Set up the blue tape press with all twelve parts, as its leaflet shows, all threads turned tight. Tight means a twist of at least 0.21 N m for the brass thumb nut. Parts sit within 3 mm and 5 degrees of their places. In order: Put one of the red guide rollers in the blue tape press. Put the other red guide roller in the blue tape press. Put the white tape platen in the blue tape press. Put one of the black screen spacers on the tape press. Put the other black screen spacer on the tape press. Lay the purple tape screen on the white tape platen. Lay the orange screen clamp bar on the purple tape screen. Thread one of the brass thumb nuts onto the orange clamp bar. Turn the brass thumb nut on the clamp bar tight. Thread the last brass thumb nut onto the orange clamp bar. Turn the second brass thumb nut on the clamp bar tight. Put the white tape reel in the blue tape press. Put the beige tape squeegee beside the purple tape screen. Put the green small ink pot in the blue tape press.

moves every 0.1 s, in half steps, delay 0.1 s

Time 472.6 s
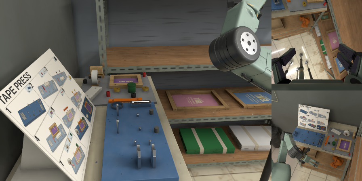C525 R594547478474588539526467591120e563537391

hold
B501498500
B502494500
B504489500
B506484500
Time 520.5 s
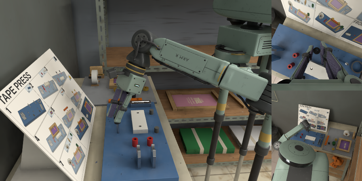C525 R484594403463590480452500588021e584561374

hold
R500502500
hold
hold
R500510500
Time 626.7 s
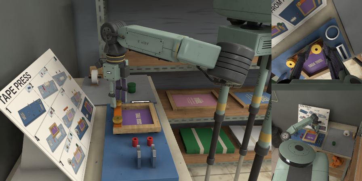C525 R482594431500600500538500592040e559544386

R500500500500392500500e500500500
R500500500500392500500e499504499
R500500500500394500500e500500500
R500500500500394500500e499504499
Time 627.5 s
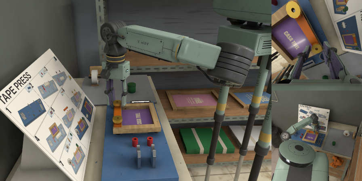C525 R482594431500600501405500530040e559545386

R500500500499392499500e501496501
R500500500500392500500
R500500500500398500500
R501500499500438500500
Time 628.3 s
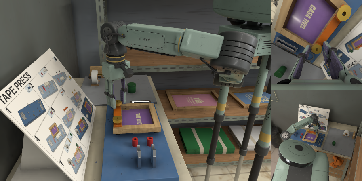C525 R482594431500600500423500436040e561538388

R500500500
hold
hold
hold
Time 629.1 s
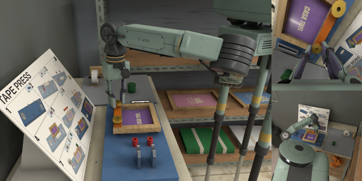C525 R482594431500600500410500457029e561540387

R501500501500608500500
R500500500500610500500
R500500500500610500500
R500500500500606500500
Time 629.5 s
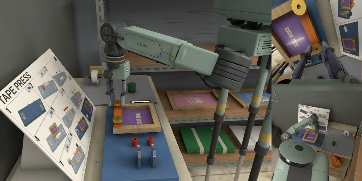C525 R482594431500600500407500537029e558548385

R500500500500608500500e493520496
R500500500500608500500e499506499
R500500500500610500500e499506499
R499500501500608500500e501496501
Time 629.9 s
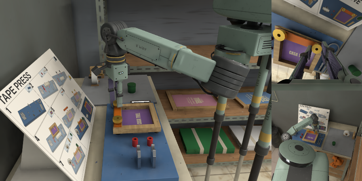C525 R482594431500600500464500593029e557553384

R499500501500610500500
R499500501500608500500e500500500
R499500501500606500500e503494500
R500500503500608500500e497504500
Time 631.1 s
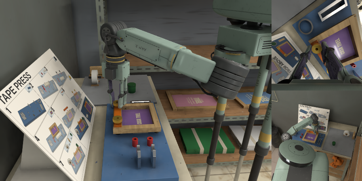C525 R482594431500600500586500449029e556553384

R500500503500608500500e503496500
R501500501500608500500e499506499
R501500501500610500500e500500500
R501500501500608500500
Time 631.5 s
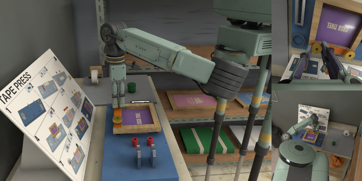C525 R482594431500600500520500402029e556553384

R501500501500600500500e494518497
R501500501500562500500
R501500501500522500500
hold
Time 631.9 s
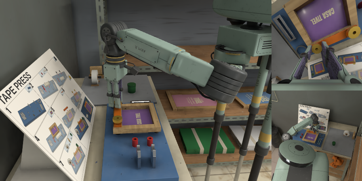C525 R482595431500600500463500407029e556556383

hold
R501500501501498499511
hold
hold
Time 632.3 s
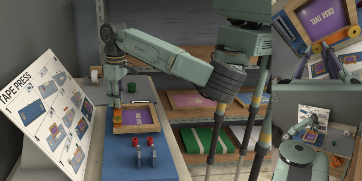C525 R482595431500600500463501407031e555556383

hold
R500500500500492500500
R500500500500454500500
R500500500500412500500
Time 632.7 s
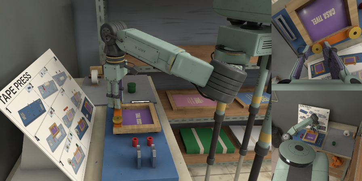C525 R482595431500600501470501405040e555556383

R500498500500396500500
R500498500500392500500
R499500499500394500500
R500500500500394500500e513460510
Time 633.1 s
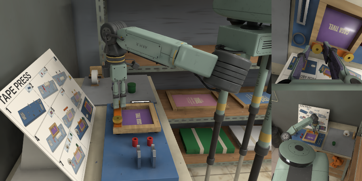C525 R482594431500600500546500411040e558550384

R500500500500390500500e508476506
R500500500500390500500e503492503
R500500500500392500500e499506499
R500500500500394500500e501502499
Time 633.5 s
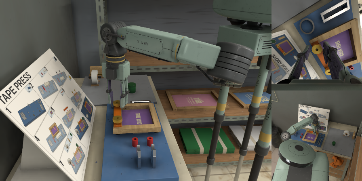C525 R482595431500600500597500474040e559544386

R500500500500392500500e504494502
R500500500500390500500e500500500
R500500500500392500500e501500499
R500500500500390500500e500504497
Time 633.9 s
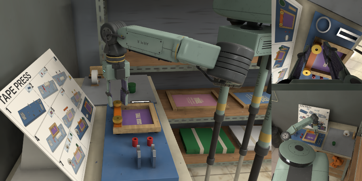C525 R482594431500600500585500553040e559545386

R500500500500392500500
R500500500500394500500e500500500
R500500500500392500500e501502499
R500500500501392499500e499506499
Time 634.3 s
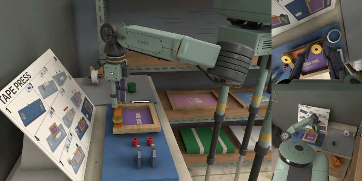C525 R482594431500600500518500598040e559544386

R500500500500392500500e503498500
R500500500500392500500e499506499
R500500500500392500500e500500500
R500500500500392500500e497508497
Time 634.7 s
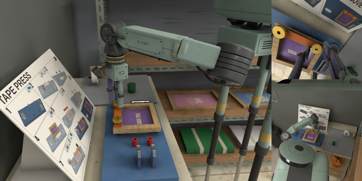C525 R482594431500600500440500580040e559545386

R500500500500394500500
R500500500500392500500e501496501
R500498500500390500500e500500500
R500500500501392499500
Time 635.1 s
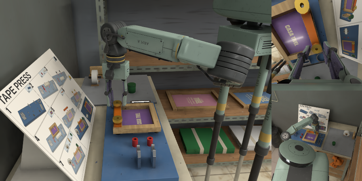C525 R482594431500600500401500510040e560544386

R500502500501390499500e501494501
R500500500500398500500e500500500
R500500500500440500500
R500498500500478500500
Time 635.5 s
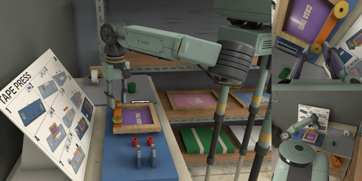C525 R482595431500600500421500439040e560543386

hold
R500502500500500500480
hold
hold
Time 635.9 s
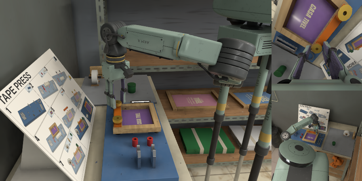C525 R482594431500600500424500436036e560542386

hold
hold
hold
R501500499500508500500
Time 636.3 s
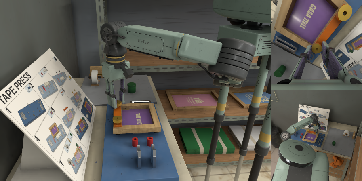C525 R482594431500600500424500436030e560542386

R501500499500544500500
R500500500500582500500
R500500500500600500500
R500500500500602500500e486538491
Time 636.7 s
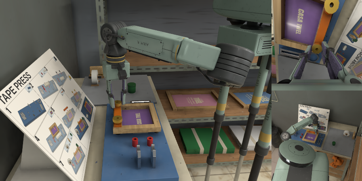C525 R482595431500600500404500473030e559545385

R499500501500602500500
R499500501500602500500
R499500501501602501500e494514497
R499500501501604501500e500500500
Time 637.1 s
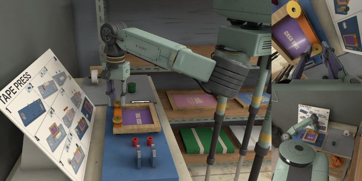C525 R482595431500600500413500549030e557553384

R499500501501600501500
R499500501501602501500e500500500
R499500501501602501500
R499500501501604501500e499506499
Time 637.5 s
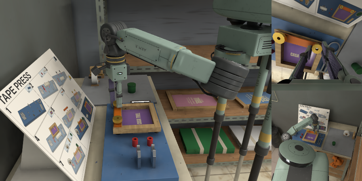C525 R482595431500600500471500596030e556553384

R497500503501604501500e503490503
R498500504501602501500
R500500503501600501500e500500500
R500500503500604500500e501492501
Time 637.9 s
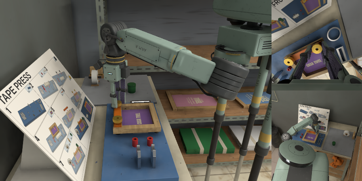C525 R482595431500600500547500588029e556554384

R500500503500604500500
R500500503500602500500e500498500
R500500503501602501500
R500500503501600501500e503496500
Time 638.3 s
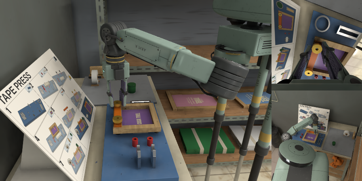C525 R482595431500600500596500530029e556553384

R500500503500604500500e504490502
R500500503500602500500
R501500501500584500500e496512498
R501500501500566500500e504490502
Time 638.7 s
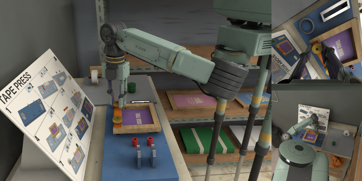C525 R482595431500600500590500456030e556554384

R501500501500548500500e507484502
R500500500500534500500
R499500499500518500500
R499500499500506500500
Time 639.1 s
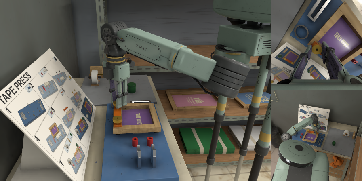C525 R482595431500600500571500430029e557552384

hold
hold
R499500499500518500500
R499500499500532500500
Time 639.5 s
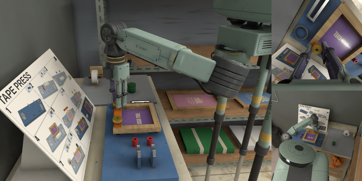C525 R482595431500600501569500428029e557553384

R497500500499522501500
hold
hold
R496500498500528500500e500502500
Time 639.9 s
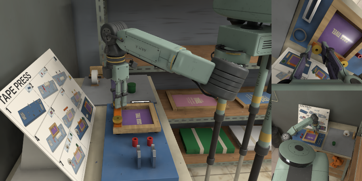C525 R482595431500600500559500419029e556554384

R497500500501556501500e507486502
R497500500500564503500
R497500500499564501500
R499500501500556500500
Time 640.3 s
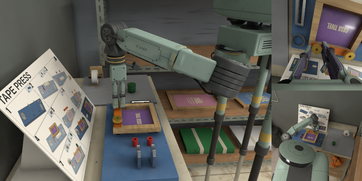C525 R482595431500600500525500403031e557553384

R501500501500542500511
R500500500500524500500
hold
hold
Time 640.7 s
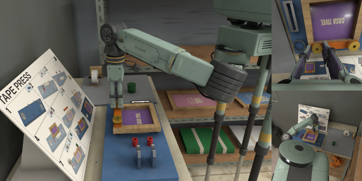C525 R482595431500600500500500400038e555555383

hold
hold
R500488500
R500474503501498501540
R495472513501488504540
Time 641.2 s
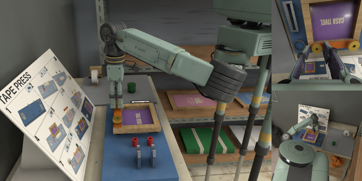C525 R482594431500600500500500400041e555555384

R490478521500476506540
R487482529500468508540
R485488534501466510538
R485492534503464509500
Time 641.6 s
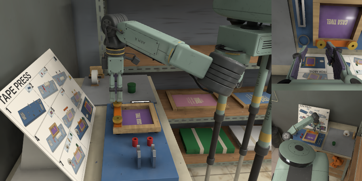C525 R480588435496600500516501401062e554551386

R485494531503464509500e495476513
R485494534504466510500
R485494534504466510500
R485496534504466510500
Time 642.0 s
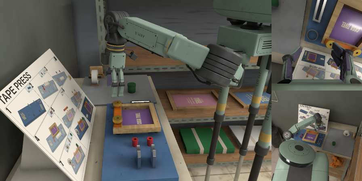C525 R477587443489599500542505409092e553546388

R485498534505464509500
R487496532505466509500e479510507
R487496532507466510500e477518505
R485498534508466509500e481504510
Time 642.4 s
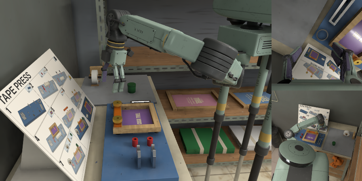C525 R474586450482598499564511424092e549545391

R485496534507466507500
R485496534508464506500e480494517
R485496534508464506500e471516514
R485496534508466506500e471514514
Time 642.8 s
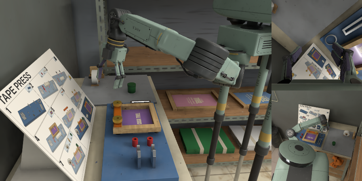C525 R470585458477597499581519445092e545544394

R485496534508466506500
R485496534510464504500
R485498534510464504500
R485498534510466504500e470512521
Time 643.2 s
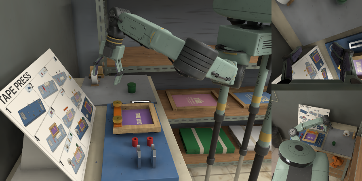C525 R467584465473596499592525470092e540545398

R485496536511466503500e464522520
R485496534510466502500e471506525
R487496535510466502500
R487496535510464502500
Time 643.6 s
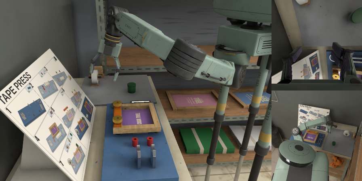C525 R464584473472596499596528497092e533546403

R485498534510464502500
R485496534511466503500
R487496535511466503500e474510525
R487496535511466503500e467522526
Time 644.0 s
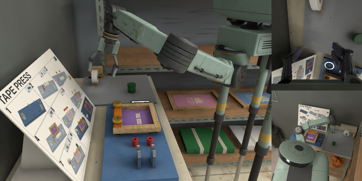C525 R461583480471596499592528526092e529543409

R485498534510466502500e474512528
R485496534511466503500
R485496534510466504500
R485496534510466504500
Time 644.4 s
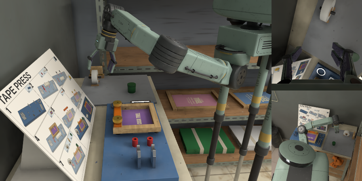C525 R457582488470595499581527552092e523546415

R485496534511466503500
R487496535513466505500
R485498534511466506500
R487496535511466506500
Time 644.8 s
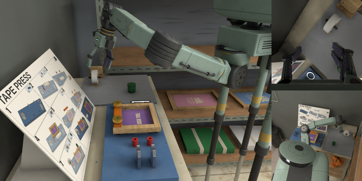C525 R454581496468595498564523573092e520544422

R484496535513466505500
R485496534513466505500e482506531
R485496534511466506500e477522531
R487498535511468506500e480518531
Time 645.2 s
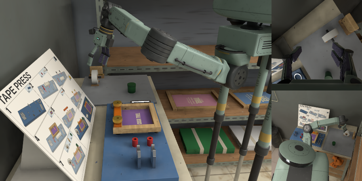C525 R451581503465594498541518589092e517543429

R485500536514466506500e485508531
R485500534513466507500e489502529
R485502534513466507500
R487506532514470506500
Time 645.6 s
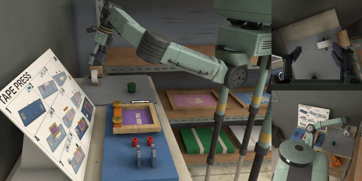C525 R448580511462592497516510598092e513546436

R487508529513472505500
R491516522510478504500
R494524517507484504500
R496524507
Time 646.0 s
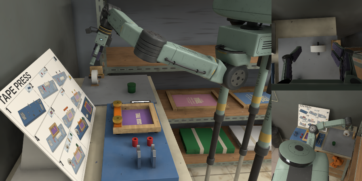C525 R445583518459591497494501600092e511547442

R500518503
R500512500
R500506500
hold
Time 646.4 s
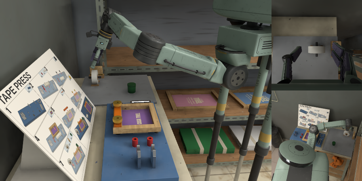C525 R444587519458591497491500600092e511549442

hold
R500510500
R500520500
R499532499
